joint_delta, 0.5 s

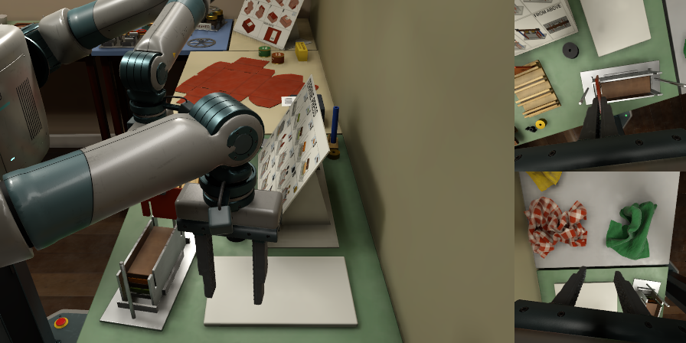R joints 110 54 -100 91 -78 95 -46, 626 -398 247, 0 0 -100, -99 13 0, 60. L joints 112 8 -102 117 106 -73 96, 431 -55 182, 0 0 -100, -13 -99 0, 4. Torso joints 723. Base. Camera 694 -874 758, -6 84 -54, 100 6 -1

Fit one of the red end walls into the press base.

R499500500501500499500500 L497497488502492511503496 T501 B500500500
